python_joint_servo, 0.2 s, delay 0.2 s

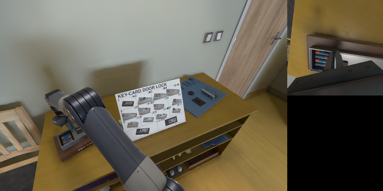R joints -17 63 46 0 72 -14, 652 184 90, 0 0 -100, 51 -86 0, 8. Torso joints 478. Base. Camera 13 107 734, 64 -43 -64, -55 -83 0
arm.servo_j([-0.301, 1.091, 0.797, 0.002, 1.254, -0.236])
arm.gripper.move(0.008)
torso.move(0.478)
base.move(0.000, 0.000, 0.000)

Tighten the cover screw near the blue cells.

arm.servo_j([-0.292, 1.085, 0.812, 0.004, 1.245, 0.674])
arm.gripper.move(0.006)
